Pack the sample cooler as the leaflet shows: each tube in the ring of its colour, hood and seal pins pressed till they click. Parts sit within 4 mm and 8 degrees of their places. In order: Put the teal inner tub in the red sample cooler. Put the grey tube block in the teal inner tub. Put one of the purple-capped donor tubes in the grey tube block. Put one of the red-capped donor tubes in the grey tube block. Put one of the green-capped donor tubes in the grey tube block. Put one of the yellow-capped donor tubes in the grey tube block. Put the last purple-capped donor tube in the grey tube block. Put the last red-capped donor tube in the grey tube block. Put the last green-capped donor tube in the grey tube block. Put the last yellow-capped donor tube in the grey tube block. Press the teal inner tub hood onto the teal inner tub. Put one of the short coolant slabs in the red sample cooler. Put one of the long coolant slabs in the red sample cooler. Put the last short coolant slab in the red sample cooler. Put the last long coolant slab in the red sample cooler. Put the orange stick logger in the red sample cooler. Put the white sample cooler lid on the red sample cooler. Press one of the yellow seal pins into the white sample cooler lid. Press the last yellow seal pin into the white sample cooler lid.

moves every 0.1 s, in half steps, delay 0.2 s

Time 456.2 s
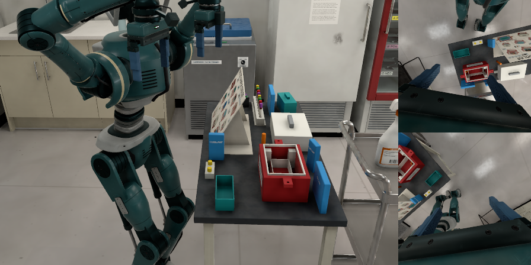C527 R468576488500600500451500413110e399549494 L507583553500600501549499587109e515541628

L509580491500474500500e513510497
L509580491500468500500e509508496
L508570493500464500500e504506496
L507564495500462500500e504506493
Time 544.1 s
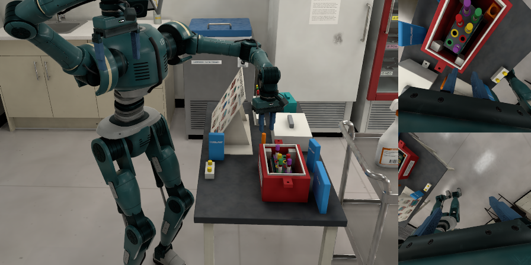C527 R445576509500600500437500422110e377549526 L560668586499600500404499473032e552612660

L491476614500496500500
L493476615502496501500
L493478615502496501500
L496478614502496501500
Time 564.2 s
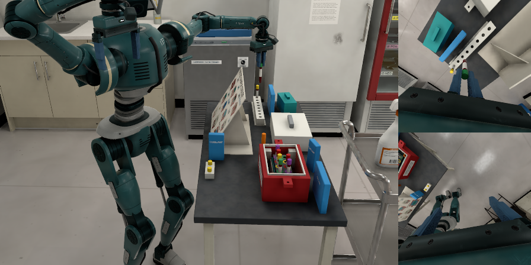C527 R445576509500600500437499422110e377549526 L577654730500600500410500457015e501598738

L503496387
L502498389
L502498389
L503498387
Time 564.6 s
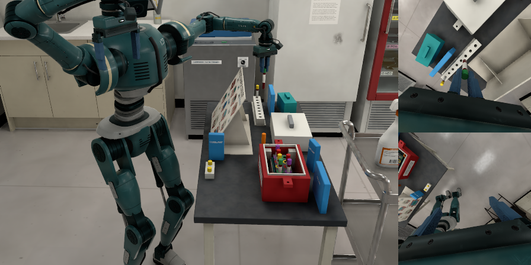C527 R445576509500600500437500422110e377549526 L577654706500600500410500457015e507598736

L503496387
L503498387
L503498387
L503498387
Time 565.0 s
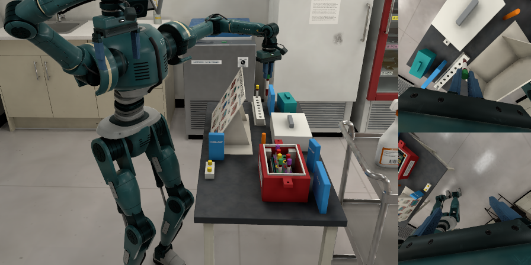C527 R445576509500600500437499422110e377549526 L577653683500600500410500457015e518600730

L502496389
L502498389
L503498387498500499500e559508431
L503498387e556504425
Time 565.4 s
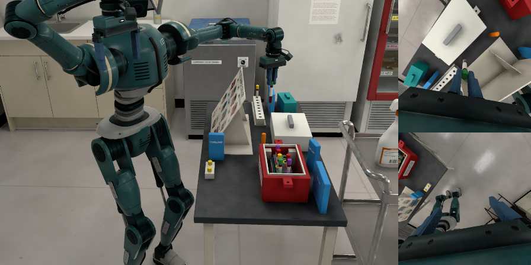C527 R445576509500600500437499422110e377549526 L578653660499600500410500457015e531603719

L503496387
L502496389
L503496387
L503498387
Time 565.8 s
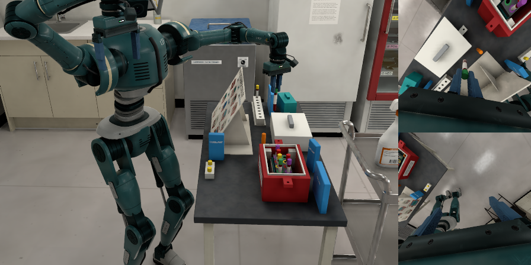C527 R445576509500600500437500422110e377550526 L578652636500600500410500457015e543605703

L503498387
L502498389
L501498388
L501500388
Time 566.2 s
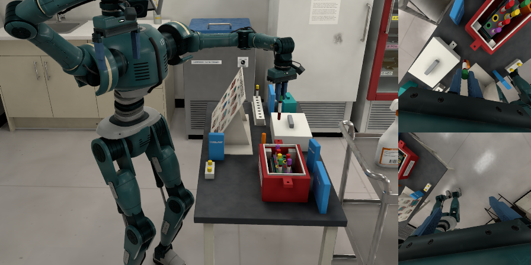C527 R445576509500600500437499422110e377550526 L578651613500600500410500457015e551606682

L502506389
L503520401
L502540420
L501560449
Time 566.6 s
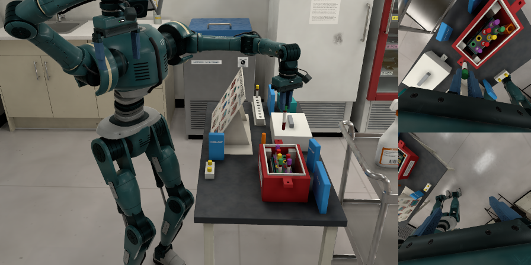C527 R445576509500600500437499422110e377550526 L578652589500600500410500457015e553606660

L501572476
L503570495
L502556501
L499536502
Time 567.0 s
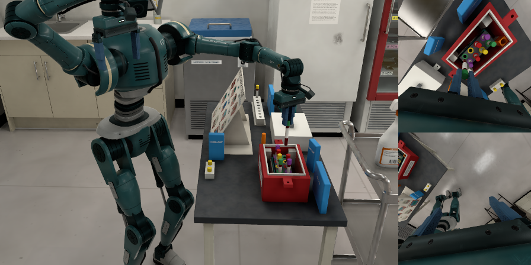C527 R445576509500600500437500422110e377550526 L578663577500600500410500457015e551610648

L500516500
hold
hold
hold
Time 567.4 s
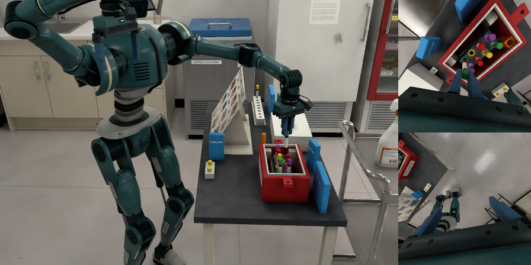C527 R445576509500600500437500422110e377550526 L578671577500600500410500457015e550614648

hold
L499510502
L497520501
L498530499
L501534498
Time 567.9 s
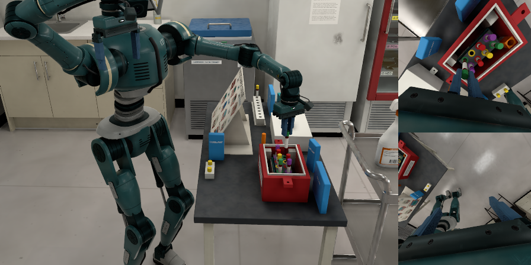C527 R445576509500600500437500422110e377550526 L578672577500600500410500457015e550614648

L500546500
L500554500
L500550500
L501536498500500500500
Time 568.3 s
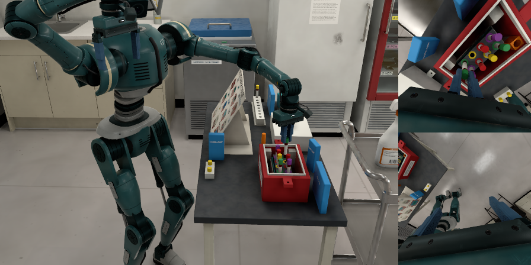C527 R445576509500600500437500422110e377550526 L578680577500600500410500457015e550617647

L500520500
hold
L500500500
L500500500
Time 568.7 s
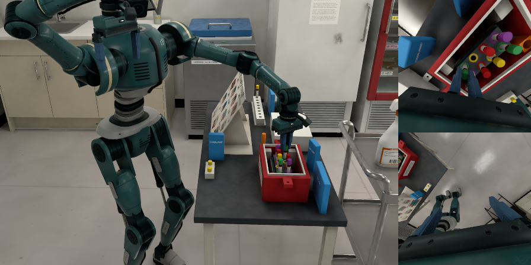C527 R445576509500600500437500422110e377550526 L578687577500600500410500457015e548621646

hold
hold
L500500500500500500510
L500500500500500500509
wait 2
L500488500
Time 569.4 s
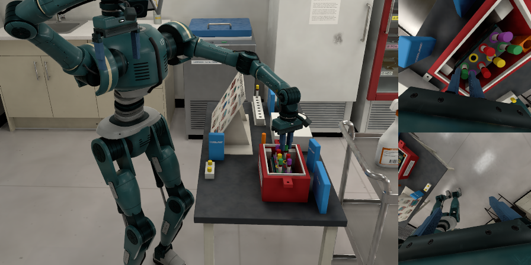C527 R445576509500600500437500422110e377550526 L578687577500600500410500457024e548621646

L500470500
L496446507500500500508
L490430520
L481432546
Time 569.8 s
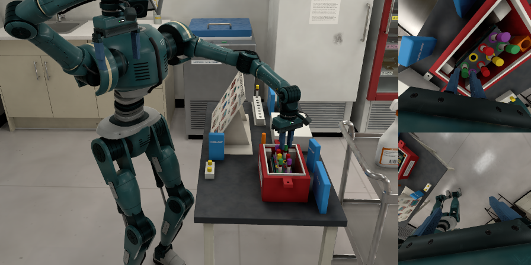C527 R445576509500600500437500422110e377550526 L578684577500600500410500457024e549620646

L471446575
L465460596
L464466603e502478611
L465468605
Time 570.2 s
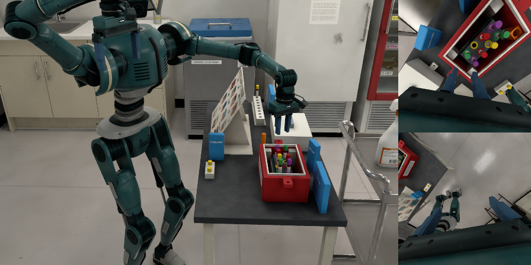C527 R445576509500600500437500422110e377550526 L575671586500600500410500457032e552615658

L466468606
L468470607
L472470609
L476470609
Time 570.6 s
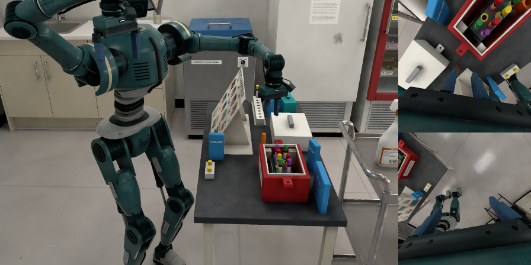C527 R445576509500600500437500422110e377550526 L568664608500600500410500457032e551611682

L478470610
L480468611
L483468610
L487468610
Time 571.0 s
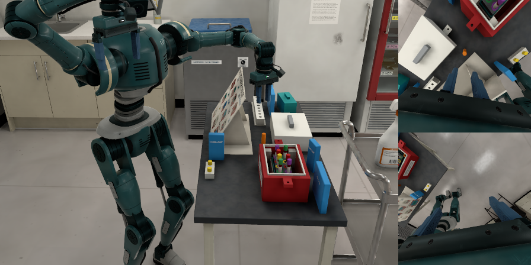C527 R445576509500600500437500422110e377550526 L562658630500600500410500457032e543607704

L489470611
L492470613
L495468612
L498474611502500501500
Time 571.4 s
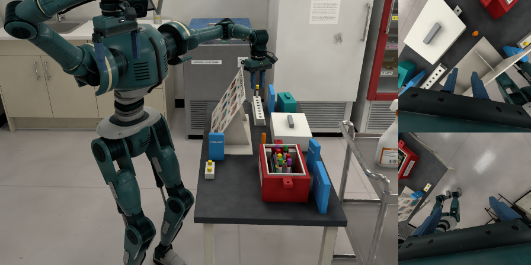C527 R445576509500600500437500422110e377550526 L560651653500600500410500457032e528602722

L501484613e420494547
L503494614e426496536
L506502613e428496531
L509514610502500501500e439494523
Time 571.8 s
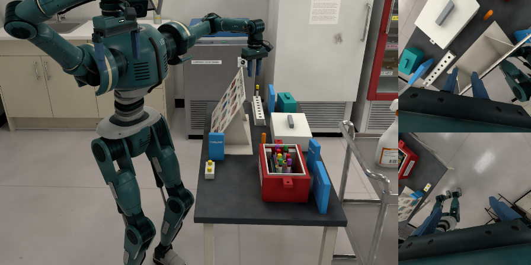C527 R445576509500600500437500422110e377550526 L559646677500600500410500457032e511599734

L514532606e449494517
L516546602e461496511
L517552603e469502509
L518550601
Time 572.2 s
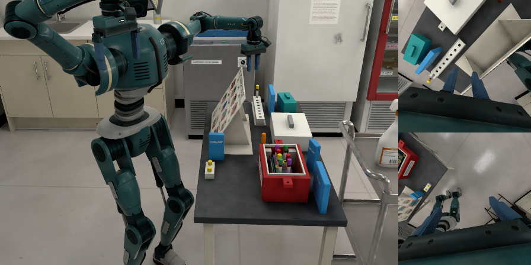C527 R445576509500600500437500422110e377549526 L562649699499600500410499457032e498598739

L521550600
L524552599
L526552599
L528556595e525512495
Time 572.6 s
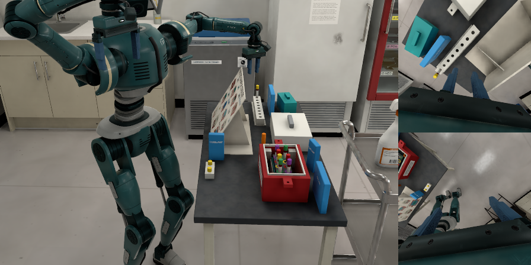C527 R445576509500600500437500422110e377549526 L566659721499600500410499457032e493598741

L530560591500500500500e531518491
L532562588e545518487
L533562586e556518481
L529566571
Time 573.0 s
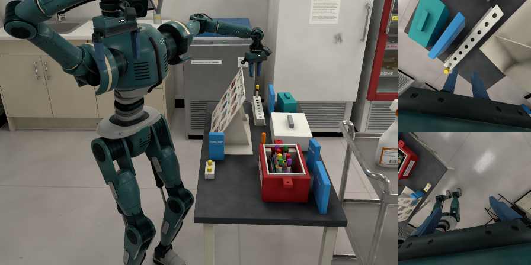C527 R445576509500600500437500422110e377549526 L571671741499600500410499457032e498600739

L519570546
L512566522
L506554505
L504536500
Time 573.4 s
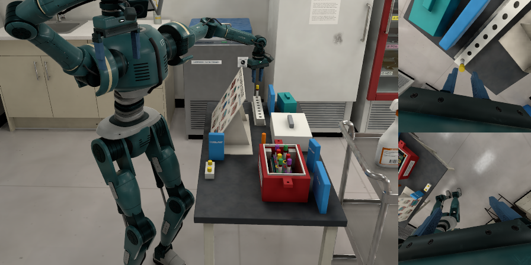C527 R445576509500600500437500422110e377550526 L577685756499600500410499457032e509604735

hold
hold
hold
hold
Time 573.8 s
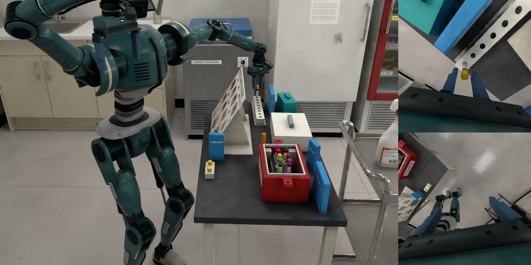C527 R445576509500600500437500422110e377550526 L578693757499600500410499457032e514606732

hold
L500500500500500500493
hold
L500500500500500500493
L500500500500500500493
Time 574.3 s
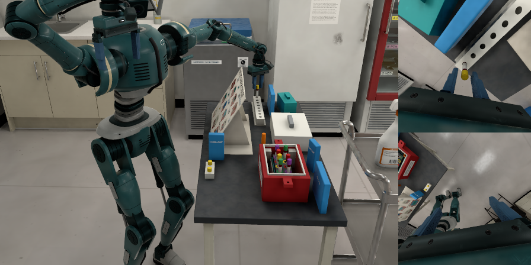C527 R445576509500600500437500422110e377550526 L578693757500600500410500457027e514606732

hold
L500500500500500500493
hold
hold
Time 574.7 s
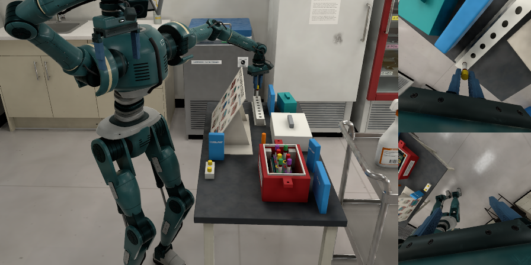C527 R445576509500600500437500422110e377550526 L578693757500600500410500457016e514606732

L500490500500500500494
L500472500
L498452499
L498438499
L500434487e472492511
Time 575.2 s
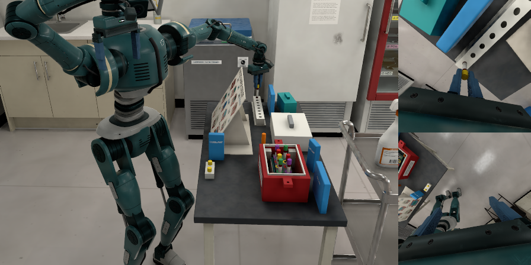C527 R445576509500600500437500422110e377550526 L578690757500600500410500457015e513605733

L501434462e470494516
L502444434
L500462411
L501476395
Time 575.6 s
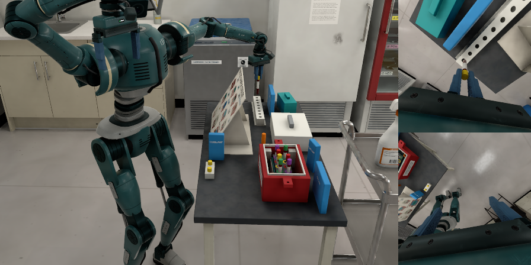C527 R445576509500600500437499422110e377549526 L578677753500600500410500457015e506603736

L502482389
L502486389
L501486386e513506496
L501486386
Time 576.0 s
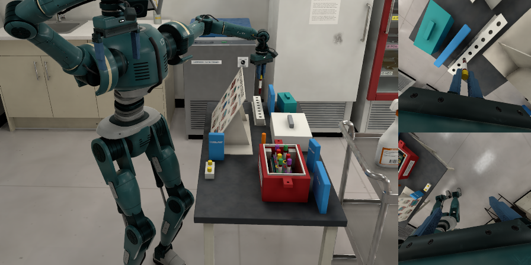C527 R445576509500600500437499422110e377549526 L578671733500600501410500457015e504601737

L503486387
L502486389
L501486388
L501486386
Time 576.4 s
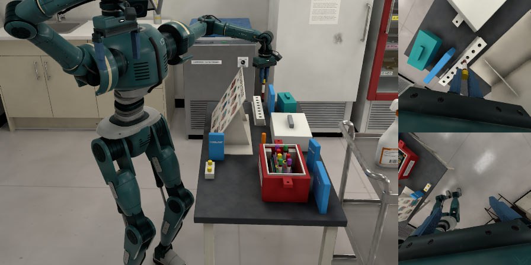C527 R445576509500600500437499422110e377549526 L578668709499600500410500457015e508601736

L503486387
L503484387
L502484389
L501486388
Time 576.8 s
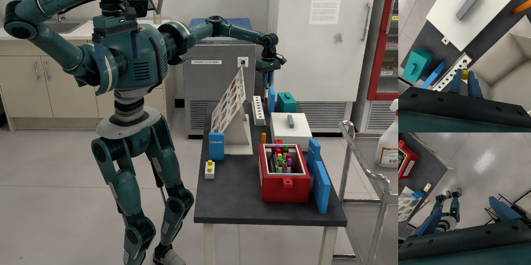C527 R445576509500600500437499422110e377549526 L578665686499600500410499457015e517602730

L501486388
L501486388
L502484389
Re500500500 L502484389499500497500e557496428
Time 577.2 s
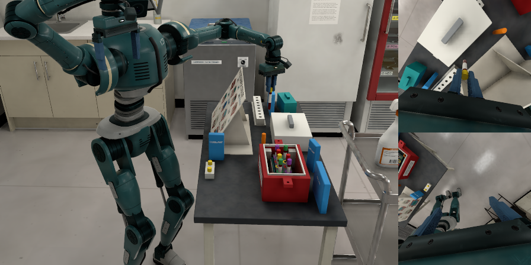C527 R445576509500600500437499422110e377549526 L578662662499600500410499457015e530603720

L502486389
L501484386
L501486388
L502486389
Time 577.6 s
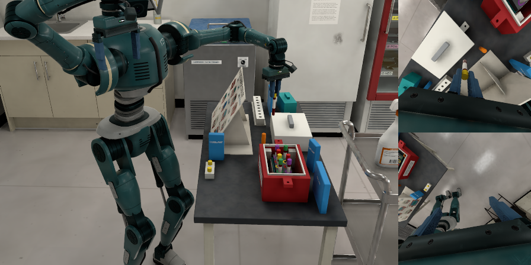C527 R445576509500600500437499422110e377549526 L578658639500600501410500457015e542603706

L502486389
L501484388
L501484388
L501484388
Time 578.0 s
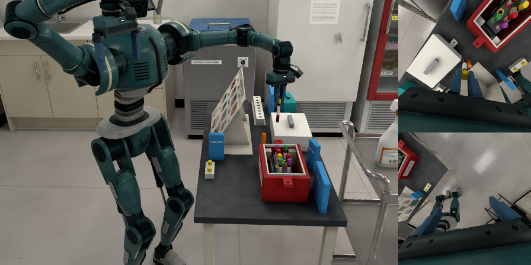C527 R445576509500600500437499422110e377549526 L578656616500600501410500457015e550603686

L501486388
L501490388
L502500389
L501518400
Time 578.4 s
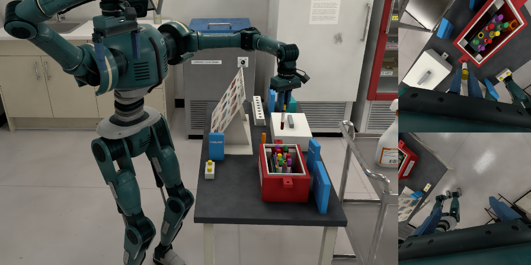C527 R445576509500600500437499422110e377549526 L578652593500600501410500457015e553602663

L501540418
L502560447
L503572477
L503570495
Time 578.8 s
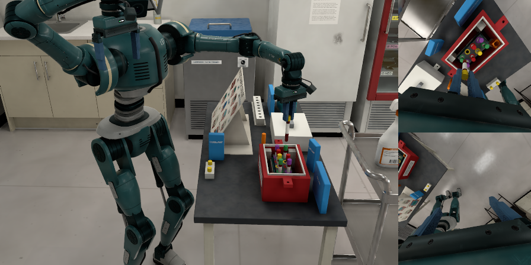C527 R445576509500600500437499422110e377549526 L578655572500600501410500457015e549603641

L502556501
L500536500
L500518500
hold
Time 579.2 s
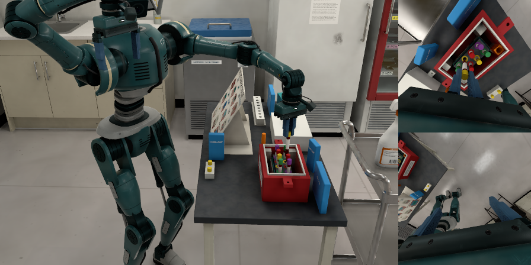C527 R445576509500600500437499422110e377549526 L578669568500600500410500457015e548609637

hold
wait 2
L501508503499500502500
L501520503501500503500
L501530503
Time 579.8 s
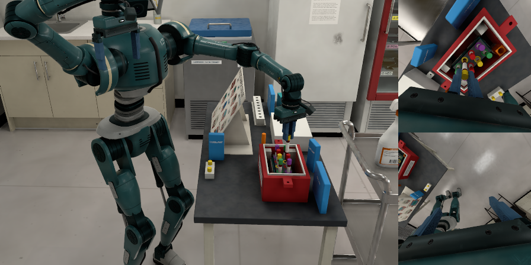C527 R445576509500600500437500422110e377549526 L578671568500600500410500457015e548610637

L500536500
L500546500
L500552500
L498550499
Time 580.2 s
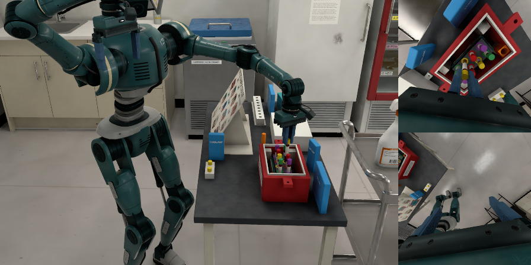C527 R445576509500600500437500422110e377549526 L578676569499600501410499457015e547613637

L501536498
L501520498
L500506500
hold
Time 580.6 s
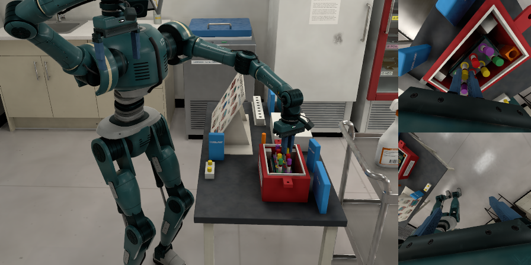C527 R445576509500600500437500422110e377549526 L578686569499600501410499457015e545618635

L500500500
hold
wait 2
L500500500500500500510
L500500500500500500509
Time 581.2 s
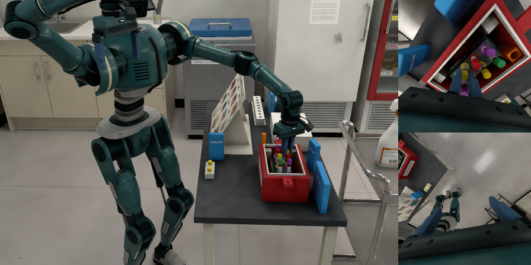C527 R445576509500600500437500422110e377549526 L578687569499600501410500457015e545618635

hold
hold
L500488500
L500468500
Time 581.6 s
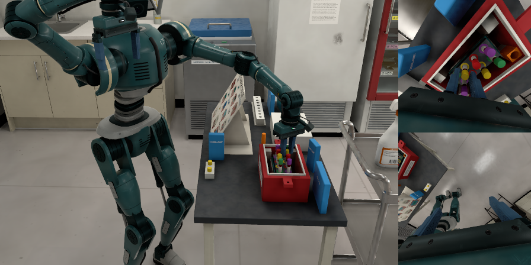C527 R445576509500600500437500422110e377549526 L578687569499600501410500457024e545618635

L500452500
L500448500
L500460500
L500478500
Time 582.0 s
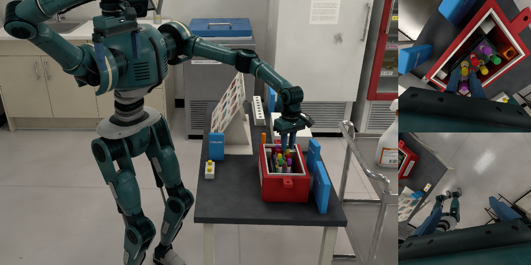C527 R445576509500600500437500422110e377549526 L578681568499600501410500457024e546615636

hold
hold
hold
B498502496
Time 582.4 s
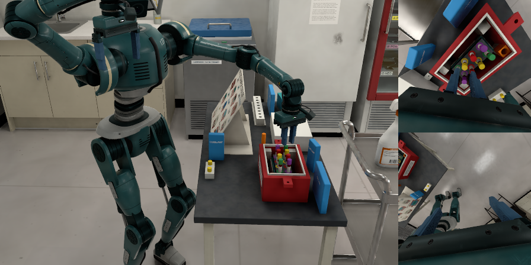C527 R445576509500600500437500422110e377549526 L578676569499600501410500457024e547613637

B493507484
B486514466
B480521450
B475526438
B472529432
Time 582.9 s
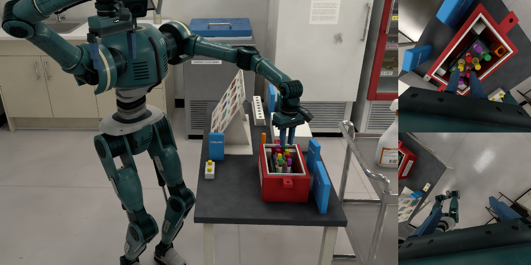C527 R439576512499600500434500425110e372549532 L575676565499600501408499461024e547613635

B472529432
B474527437
B479523447
B485516462
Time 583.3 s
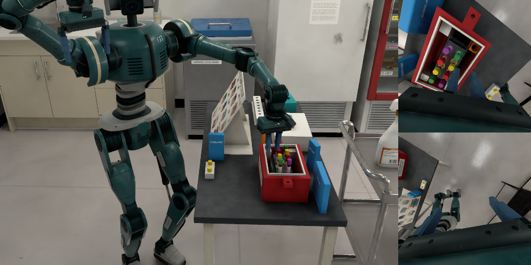C527 R416576529500600500421500439110e354549561 L559676556499600501402500479024e545613629

B492508480
hold
hold
hold
